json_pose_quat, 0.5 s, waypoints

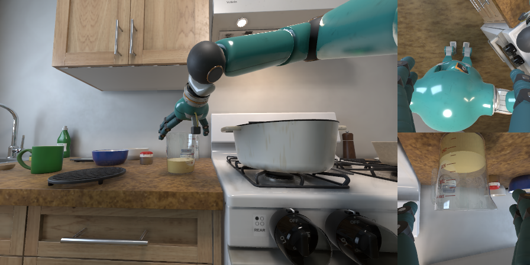R 516 -318 137, 78 -37 -50, 41 91 -3, 126, tips 0 -75 146, 12 74 147, -12 74 147. L 300 -49 403, 0 0 -100, 0 -100 0, 126, tips 0 75 145, 12 -74 147, -12 -74 147. Camera 164 -59 108, 74 -67 7, -67 -74 0
{"right": {"position": [0.516, -0.318, 0.137], "rotation": [0.486, 0.173, 0.848, -0.118], "gripper": 0.126, "thumb": [0.000, -0.075, 0.146], "index": [0.012, 0.074, 0.147], "middle": [-0.012, 0.074, 0.147]}, "left": {"position": [0.300, -0.049, 0.403], "rotation": [0.000, 1.000, 0.000, 0.000], "gripper": 0.126, "thumb": [0.000, 0.075, 0.145], "index": [0.012, -0.074, 0.147], "middle": [-0.012, -0.074, 0.147]}}

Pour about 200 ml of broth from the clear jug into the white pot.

{"right": {"position": [0.505, -0.325, 0.117], "rotation": [0.472, 0.135, 0.868, -0.072]}}
